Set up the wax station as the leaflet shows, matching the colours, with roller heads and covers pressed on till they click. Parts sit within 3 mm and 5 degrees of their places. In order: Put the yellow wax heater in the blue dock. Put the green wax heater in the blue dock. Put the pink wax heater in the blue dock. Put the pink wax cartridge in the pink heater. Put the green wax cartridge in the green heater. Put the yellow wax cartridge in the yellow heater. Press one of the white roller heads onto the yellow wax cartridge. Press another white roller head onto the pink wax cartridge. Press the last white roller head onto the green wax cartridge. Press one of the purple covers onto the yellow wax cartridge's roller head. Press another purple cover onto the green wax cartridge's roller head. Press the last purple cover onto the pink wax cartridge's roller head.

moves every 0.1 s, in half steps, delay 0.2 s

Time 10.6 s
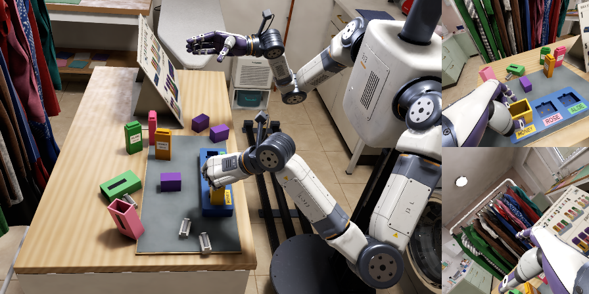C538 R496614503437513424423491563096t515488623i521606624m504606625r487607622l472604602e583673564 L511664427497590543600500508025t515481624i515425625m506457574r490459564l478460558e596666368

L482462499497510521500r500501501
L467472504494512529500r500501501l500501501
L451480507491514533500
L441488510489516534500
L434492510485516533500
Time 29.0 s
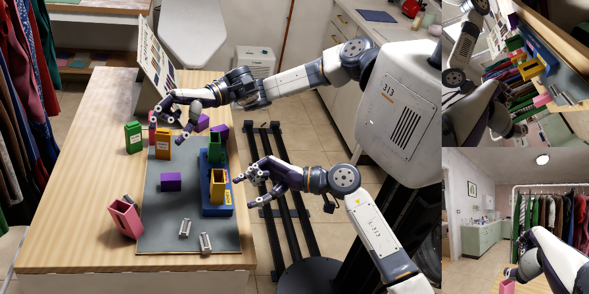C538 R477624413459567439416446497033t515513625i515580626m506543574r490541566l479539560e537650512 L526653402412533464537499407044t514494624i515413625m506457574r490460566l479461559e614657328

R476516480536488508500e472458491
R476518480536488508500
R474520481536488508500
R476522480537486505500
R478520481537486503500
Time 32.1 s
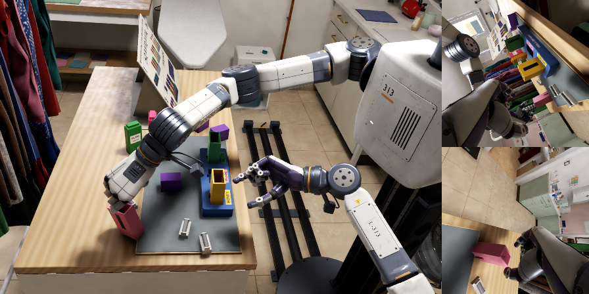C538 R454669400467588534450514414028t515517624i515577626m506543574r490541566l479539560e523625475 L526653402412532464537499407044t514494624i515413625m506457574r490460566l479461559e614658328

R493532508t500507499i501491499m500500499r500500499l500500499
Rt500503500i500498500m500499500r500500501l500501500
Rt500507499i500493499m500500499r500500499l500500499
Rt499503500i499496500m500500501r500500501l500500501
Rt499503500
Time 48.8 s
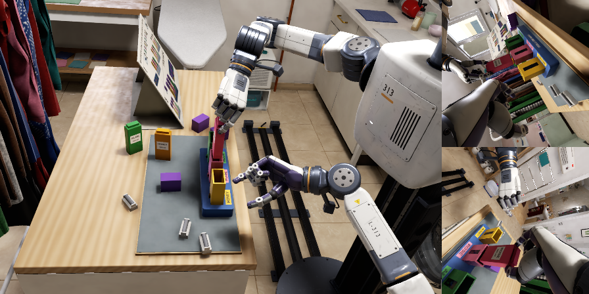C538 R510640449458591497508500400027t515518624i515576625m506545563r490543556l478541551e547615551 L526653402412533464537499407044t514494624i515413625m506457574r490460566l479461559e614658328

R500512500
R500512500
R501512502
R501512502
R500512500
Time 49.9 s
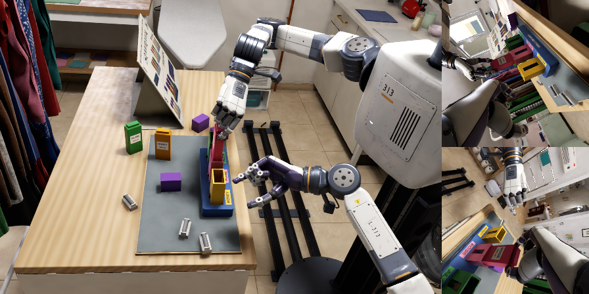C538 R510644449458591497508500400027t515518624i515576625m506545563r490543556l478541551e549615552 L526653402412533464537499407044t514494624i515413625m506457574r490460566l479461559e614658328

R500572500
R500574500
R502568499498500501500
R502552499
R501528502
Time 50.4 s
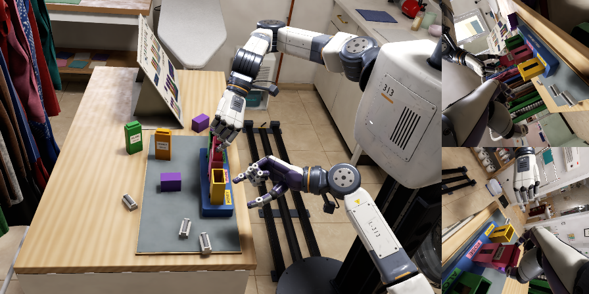C538 R510660449458591496508500400027t515518624i515576625m506545563r490543556l478541551e551619553 L526653402412533464537499407044t514494624i515413625m506457574r490460566l479461559e614658328

hold
R500500500
hold
hold
Rt501510499i501490499
Rt501500500i500499500
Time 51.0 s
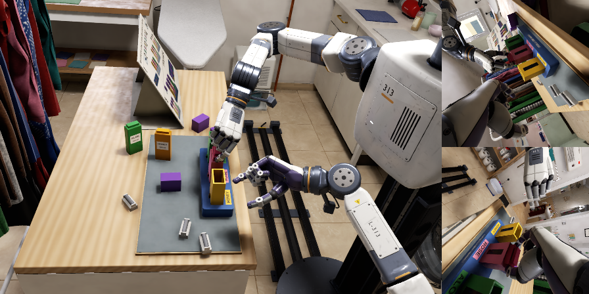C538 R510664449457590496508499400029t515517624i515577625m506545563r490543556l478541551e551620553 L526653402412533464537499407044t514494624i515413625m506457574r490460566l479461559e614658328

Rt500498500i500502500
Rt500496500i500504500
Rt500494500i500505500m500499503r500499502l500499501
Rm500499507r500497503l501498505
Rt500497500m500498507r500498506
Rm500500506r500499504l500499503
Rm500500504l500500502
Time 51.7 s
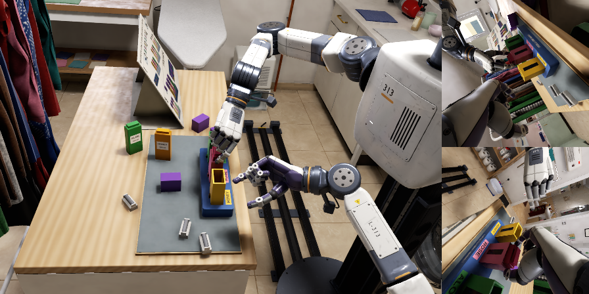C538 R510664449458590496508499400037t515511624i515582625m506543570r490540560l479539555e551620553 L526653402412533464537499407044t514494624i515413625m506457574r490460566l479461559e614658328

R502492499m500500503r500500502l500500502
R504480500m500500502
R509466500r500500502l501500502
R514456502t500501500r500500502
R504456505500506500500t500496500i500505500r500500502l500500502
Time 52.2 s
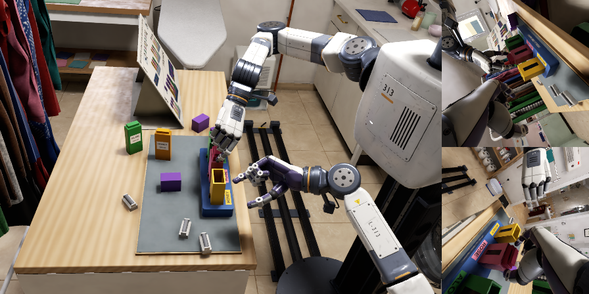C538 R511659449457590496508499400037t515510624i515582625m506544574r490540563l479539558e551619553 L526653402412533464537499407044t514494624i515413625m506457574r490460566l479461559e614658328

R481466511500518500500r500500502
R453482522500528500500t500496500l500500501
R425490534500536500500
R407496542500538500500
R396498547501540502500
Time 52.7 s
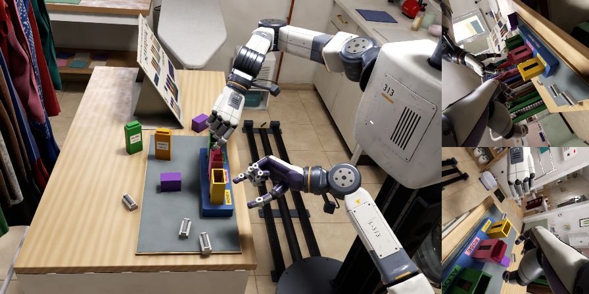C538 R504653454457590503491499400044t515507624i515587625m506544574r490540566l479539559e551617554 L526653402412533464537499407044t514494624i515413625m506457574r490460566l479461559e614658328

R395502550501538502500
R395504550501538502500e484500485
R397508549501536502500
R396510547501536502500
R395514548503536501500
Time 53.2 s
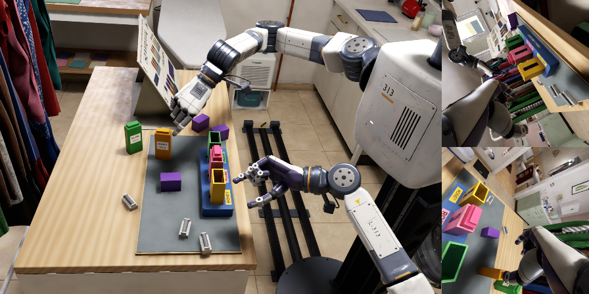C538 R479653466460590517460499408044t515506624i515587625m506544574r490540566l479539560e548618551 L526653402412533464537499407044t514494624i515413625m506457574r490460566l479461559e614657328

R395516548503536501500
R398520547501538502500
R405526543501538502500
R424528535501534502500
R447530524501528502500
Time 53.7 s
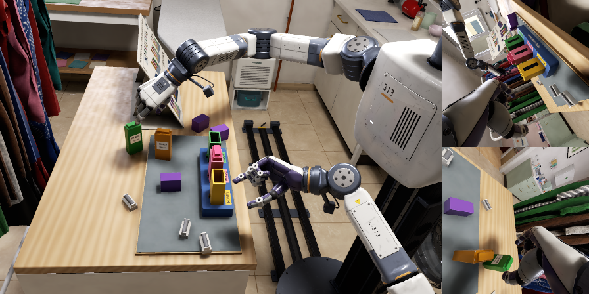C538 R452659479469590530431500428044t515506624i515587625m506544574r490540566l479539560e541622542 L526653402412533464537499407044t514494624i515413625m506457574r490460566l479461559e614657328

R470524511501520502500
R487514506
R496506502501504502500
hold
hold
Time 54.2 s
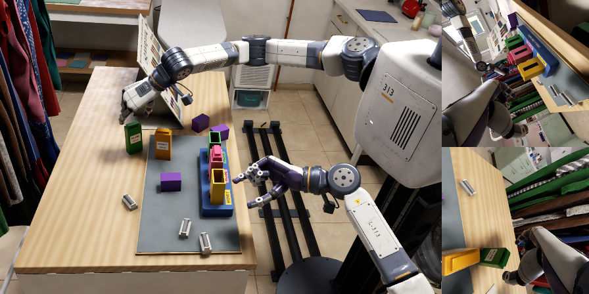C538 R446663482472590534423500437044t515506624i515587625m506544574r490540566l479539560e538625537 L526653402412533464537499407044t514494624i515413625m506457574r490460566l479461559e614657328

hold
R495522504t500503500i500497500
R493542510t500509500i500492500m500500498r500500499l500500499
R492552512t500505500i500495500m500500501r500500501l501500500
R492542510t500503500i500497500m500500501r500500501
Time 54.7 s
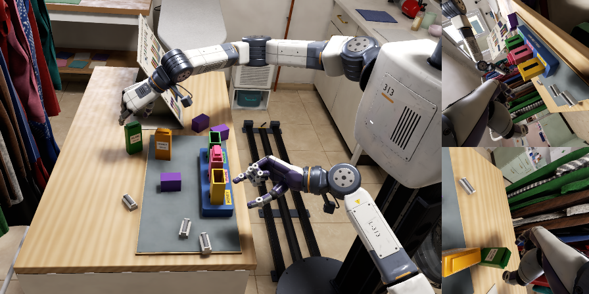C538 R446667483472590534423500437039t515510624i515584625m506544573r490540566l479539559e538626537 L526653402412533464537499407044t514494624i515413625m506457574r490460566l479461559e614657328

R494526507t501509499i501491499m500500499r500500499l500500499
Rt500502500i500496500m499500500r500500499l499500500
Rt500498500i500502500m500500501r500499500l500500501
Rt500501500i500498500m500500501r500500501l500500501
Rt501510499i501490499m500500498r500500499l501500499
Rt501517497i501482497m500500497r500500497l501500497
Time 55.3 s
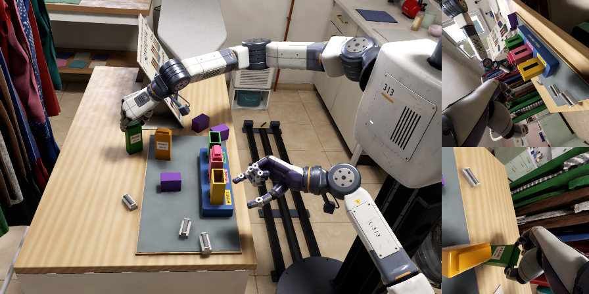C538 R444672484472590534423500437032t515514624i515579625m506544574r490540566l478539560e539628537 L526653402412533464537499407044t514494624i515413625m506457574r490460566l479461559e614657328

Rt501518497i502482497m500500497
Rt501519497i502481496m500500497r500500497l501500497
Rm500500497r500500497
Rm500500497r500500497l500500498
Rm500500497r500500497l500500498
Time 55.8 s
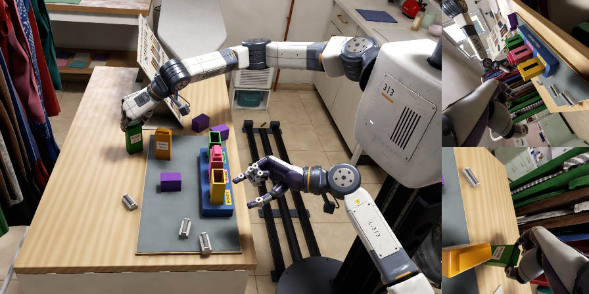C538 R444672484472590534423500437027t515518624i516576625m506544570r490540562l479539556e539628537 L526653402412533464537499407044t514494624i515413625m506457574r490460566l479461559e614657328

hold
Rm500500497r500501497l500501498
R500486500
R500464500m500500497l500501498
R504436498500496500500
R510412498500492500500m500501498r499501499l500501499
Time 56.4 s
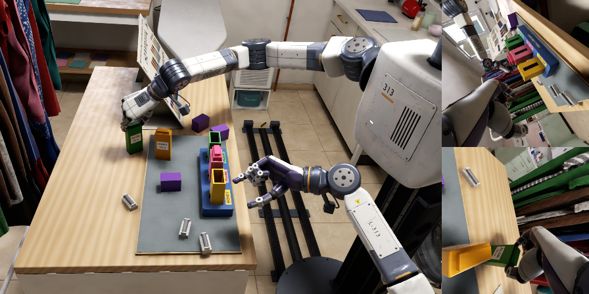C538 R444670484472590534423500437027t515518624i516576625m506544564r491541557l479540552e539627537 L526653402412533464537499407044t514494624i515413625m506457574r490460566l479461559e614657328

R523398496500486500500e502460519
R536392492500482500500e507456525
R552400489500478500500r500502499l500501499
R565406488500476500500
R577418485499474498500
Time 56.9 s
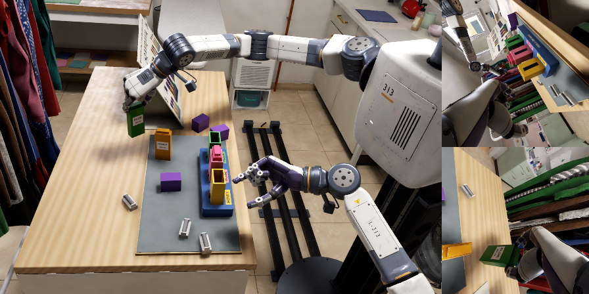C538 R451646483467590530431499428027t515518624i516576625m506545562r490542556l478541551e540619542 L526654402412533464537499407044t514494624i515413625m506457574r490460566l479461559e614658328

R585426483499472498500
R595438481499468498500
R601446480500468500500
R605456479499466498500
R606464478499464498500
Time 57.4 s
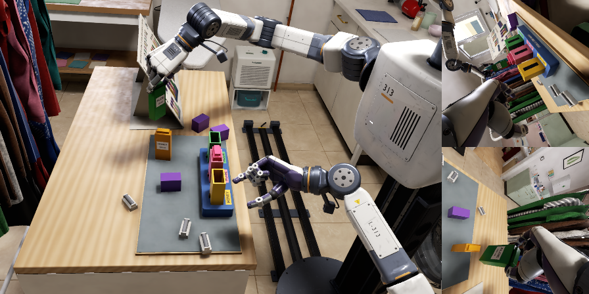C538 R469630479462590522449499414027t515518624i516576625m506545562r490543556l478542550e547612551 L526653402412533465537499407044t514494624i515413625m506457574r490460566l479461559e614657328

R609474479499462498500
R609484479499462498500
R601496480499462498500
R592510480499462498500
R570528485499462498500
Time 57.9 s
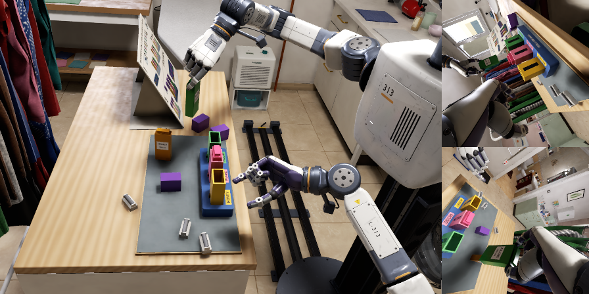C538 R496623473456589510477500403027t515518624i516576625m506545562r490543556l478542550e558607560 L526653402412533465537499407044t514494624i515413625m506457574r490460566l479461559e614657328

R545552493499466498500
R521566497499474498500
R508570498499482498500
R502554499499490498500
R501530502
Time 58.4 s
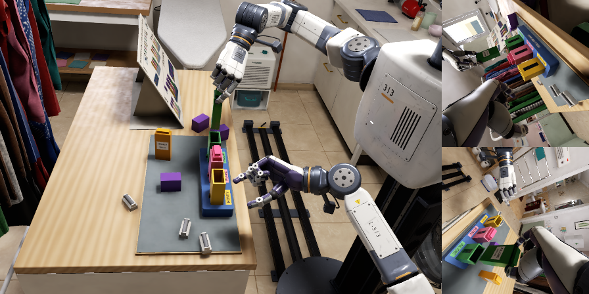C538 R509633470456590498504500400027t515518624i516576625m506545562r490543556l478542550e566603565 L526653402412533465537499407044t514494624i515413625m506457574r490460566l479461559e614657328

hold
hold
hold
R499500498
hold
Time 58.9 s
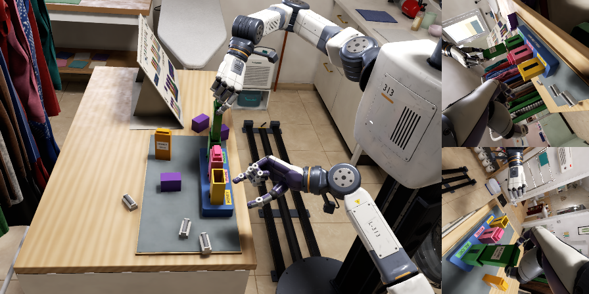C538 R509639470456590496507499400027t515518624i516576625m506545562r490543556l478542550e567603565 L526653402412533464537499407044t514494624i515413625m506457574r490460566l479461559e614658328

R500500500
hold
hold
R500502500501498502500
R500506500
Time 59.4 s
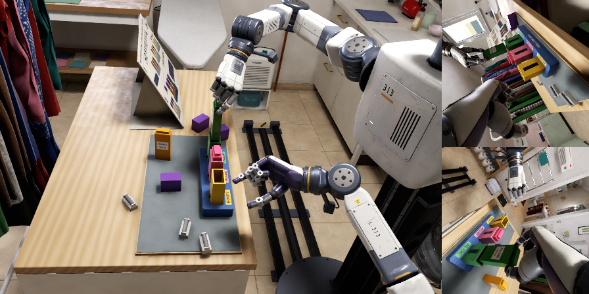C538 R509639470456590496507499400027t515518624i516576625m506545562r490543556l478542550e567603565 L526653402412533464537499407044t514494624i515413625m506457574r490460566l479461559e614658328

R502510499
R502512499
R500512500
R500512500
R500510500
